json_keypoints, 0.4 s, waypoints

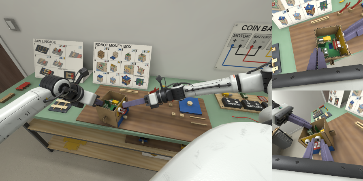R 498 -279 107, 64 66 -39, 39 -72 -58, 22. L 580 -175 121, 26 -51 -82, -89 -46 0, 3. Base. Head -39 40. Camera 136 -53 558, 60 -48 -64, -63 -78 0
{"right": {"points": [421.1, -358.7, 154.5, 489.4, -264.0, 119.5, 505.8, -294.4, 95.0]}, "left": {"points": [548.5, -114.2, 219.1, 570.0, -180.3, 120.6, 590.5, -169.6, 120.6]}, "base": [0.0, 0.0, 0.000], "head": [-0.676, 0.700]}

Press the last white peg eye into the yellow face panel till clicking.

{"right": {"points": [423.7, -357.3, 154.5, 489.0, -257.2, 123.8, 511.3, -298.4, 90.6]}, "left": {"points": [549.9, -112.5, 219.1, 563.9, -182.6, 120.6, 599.4, -164.0, 120.6]}}
